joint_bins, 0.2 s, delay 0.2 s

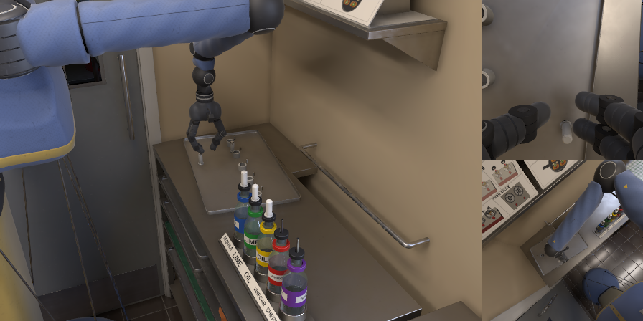R joints 95 6 -117 107 -63 -3 14, 599 110 117, -1 0 -100, -100 10 1, 23, tips 0 -24 177, 15 22 178, -15 22 178. Torso joints 905. Base. Camera 196 -1327 919, 30 81 -50, 94 -35 0

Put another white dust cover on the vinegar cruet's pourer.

125 120 128 119 128 129 128 39 128 128 128 128 128 128 128 128 128 127 128 128 128
